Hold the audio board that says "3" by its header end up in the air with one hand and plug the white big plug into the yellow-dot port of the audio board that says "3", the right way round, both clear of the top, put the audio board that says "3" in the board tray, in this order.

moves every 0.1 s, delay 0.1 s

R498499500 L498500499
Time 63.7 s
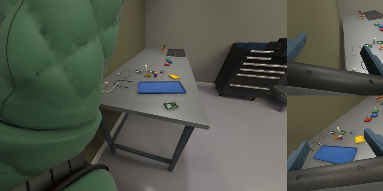C536 R598518352449507586586513550110e673608238 L393485359520507598588542479110e500443312

R498498500 L498499499
R498495499e499499501 L498496499e505500503
R498491499e499495500 L498492500e505496503
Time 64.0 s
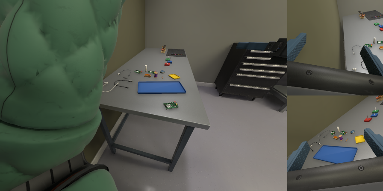C536 R598518352449507586586513550110e673608238 L393485359520507598588543479110e500443312

R498488499e499491500 L498489499e505492503
R498486500e499489500 L498487499e505490503
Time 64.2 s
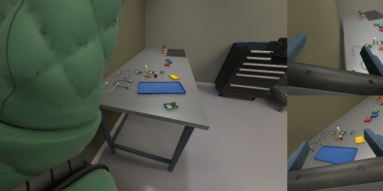C536 R598518352449507586586513550110e673608238 L393484359520507598588543479110e500443311

R499482500e499486500 L498484499e505487503
R499478500e499482501 L498480500e506484503
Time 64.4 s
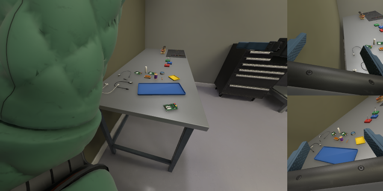C536 R598518352449507586586513550110e673608238 L393485359520507598588543479110e500443311

R498476499e499480501 L498477500e506483503
R498473499e499478503 L498474500e507482502
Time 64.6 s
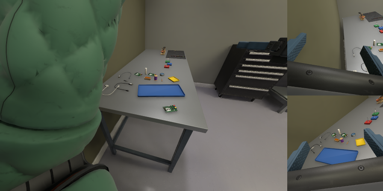C536 R598518352449507586586513550110e674608238 L393485359520507598588543479110e500443311

R498474499e499478503 L498474499e507482502
R498475500e499479502 L499476499e506482502
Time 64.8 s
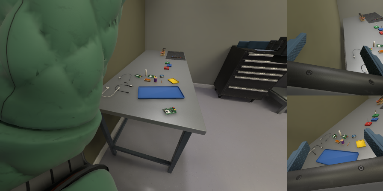C536 R598517352449507586586513550110e674607238 L393484359520507598588543479110e500443311

R498476500e499480501 L499477499e506482503
R498477499e499480501 L498478500e505482503
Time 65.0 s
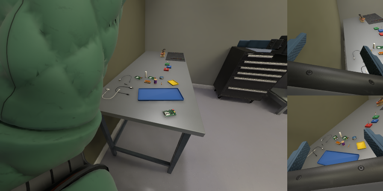C536 R598517352449507586586513550110e674607239 L393483359520507598588543479110e500443311

R498478499e499482500 L497479500e505483503
R499477500e499481501 L498479499e505483503
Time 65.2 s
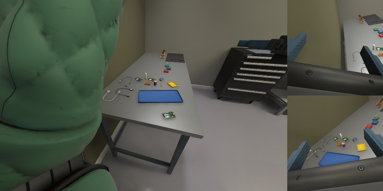C536 R598517352449507586586513550110e674607239 L393483359520507598588543479110e500443311

R499476500e499481501 L498478499e506483503
R498477499e499481501 L498479499e505483503
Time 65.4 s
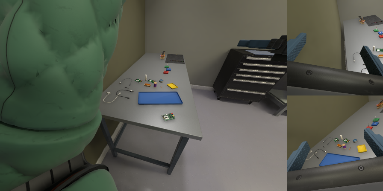C536 R598516352449507586586513550110e674607239 L393483359520507598588543479110e500443311

R498479499e499482501 L498480500e505483504
R498478499e499482501 L498479500e506483503
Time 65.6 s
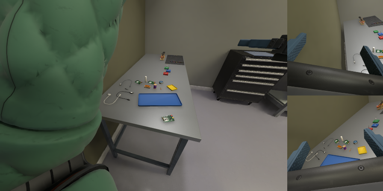C536 R598516352449507586586513550110e674607239 L393483359520507598588543479110e500443311

R498477500e499481501 L498478500e506483503
R498478500e499482501 L498479499e505483503
